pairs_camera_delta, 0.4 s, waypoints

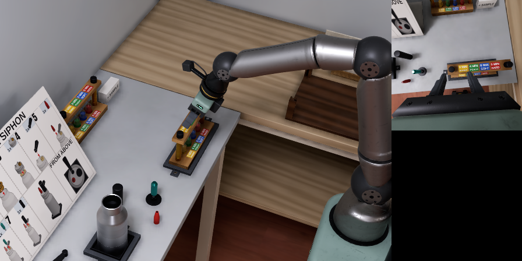R -13 -37 1806, -42 56 72, 38 -61 70, 50. Camera 1354, 8 -74 -67

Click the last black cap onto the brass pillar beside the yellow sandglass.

position x=+39 y=-10 z=+3 rotation rx=+0.9 ry=+1.1 rz=-0.6
